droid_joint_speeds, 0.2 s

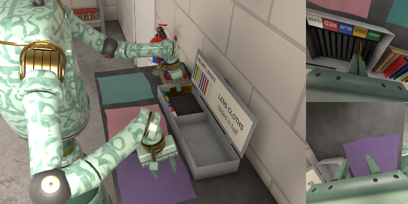R joints -8 63 0 129 85 -103 -23, 351 -382 123, 26 -1 -97, -96 1 -26, 50. L joints 47 11 -42 78 64 -113 74, 556 117 79, 25 -1 -97, 0 100 -1, 2. Torso joints 415. Base. Camera 160 -998 861, 19 78 -59, 97 -24 0

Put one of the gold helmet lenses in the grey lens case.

[0.00, 0.00, 0.00, 0.00, 0.00, 0.00, 0.00, 0.55, -0.04, 0.02, -0.01, -0.01, -0.05, 0.07, -0.04, 0.96, 0.000, 0.000, 0.000, 0.00]
